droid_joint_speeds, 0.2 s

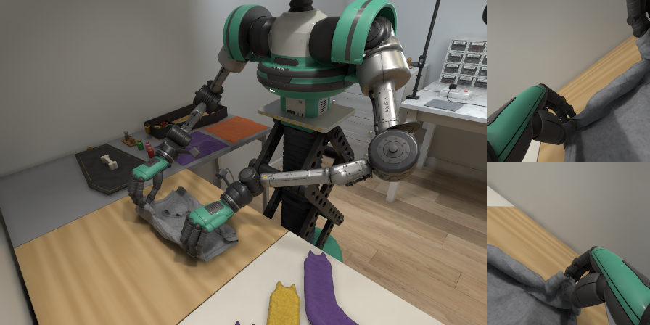R joints 17 36 -39 105 -4 -44 52, 540 -142 836, 38 8 -92, 92 9 38, 0, tips 16 43 122, 20 57 124, 4 55 125, -13 52 121, -27 54 109. L joints 42 37 -79 98 -24 -52 93, 527 61 802, 46 -10 -88, -88 9 -47, 0, tips 16 -43 122, 22 -56 126, 4 -55 124, -12 -50 122, -28 -52 109. Torso joints 304. Base. Camera 770 536 1330, -59 -64 -50, -72 70 -5

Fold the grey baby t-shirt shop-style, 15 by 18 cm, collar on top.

[-0.39, 0.00, 0.12, 0.20, -0.56, 0.14, 0.27, 1.00, 0.000, 0.000, 0.000, 0.000, 0.000, 0.000, 0.000, 0.000, 0.000, 0.000, 0.000, 0.000, 0.000, 0.000, 0.000, -0.10, 0.03, -0.10, 0.02, -0.54, -0.07, 0.37, 1.00, 0.000, -0.010, -0.003, 0.000, 0.000, 0.000, -0.003, 0.009, -0.004, 0.000, 0.000, 0.000, 0.000, 0.000, 0.000, 0.000, 0.000, 0.000, 0.00]
